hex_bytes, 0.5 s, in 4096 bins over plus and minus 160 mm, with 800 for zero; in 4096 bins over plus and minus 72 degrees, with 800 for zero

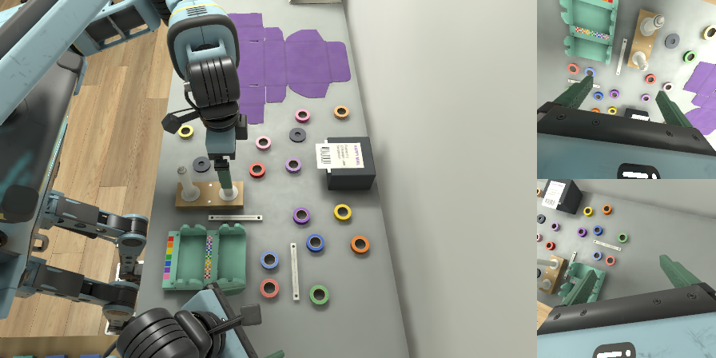R -28 645 126, 49 81 31, 52 1 -85, 110. L -89 642 440, 0 100 0, -2 0 100, 110. Base. Camera 882, -1 85 52, 100 1 0

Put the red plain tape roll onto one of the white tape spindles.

8F47A8A0F7F57FB7F86D57CB8988AC84184073066A800800800
